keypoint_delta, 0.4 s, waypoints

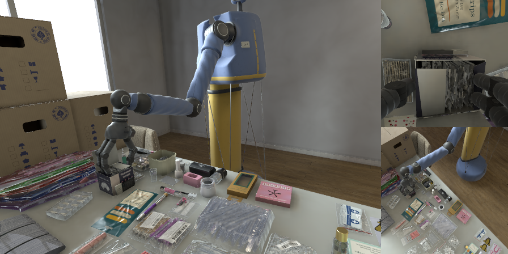R -314 355 783, -13 98 -17, -59 -22 -77, 84, tips 0 -55 177, 15 52 178, -15 52 178. Camera 444, -2 26 96, 100 6 0

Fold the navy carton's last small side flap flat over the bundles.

R500500499494498493508504511t500505500i500495500m500496500
